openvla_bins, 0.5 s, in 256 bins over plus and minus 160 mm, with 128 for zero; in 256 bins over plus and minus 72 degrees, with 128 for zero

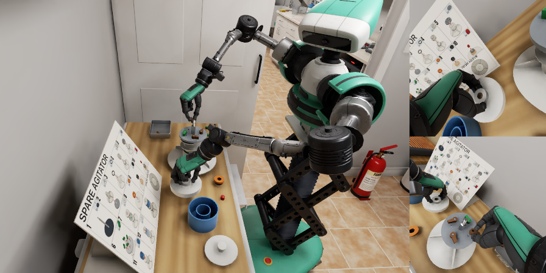R -52 -77 1085, 3 92 39, -89 20 -40, 0, tips 15 37 125, 16 58 125, 7 44 66, -10 41 59, -22 41 53. L -67 155 956, -7 83 55, 99 2 11, 30, tips 15 -23 125, 24 -68 125, 6 -68 125, -10 -43 56, -22 -42 51. Base. Camera 751, 6 -83 -56

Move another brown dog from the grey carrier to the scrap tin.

128 127 128 128 128 128 1 128 128 128 128 128 128 128 128 128 128 128 128 128 128 128 128 128 128 128 128 128 41 127 128 128 128 128 128 128 128 128 128 128 128 128 128 128 128 128 128
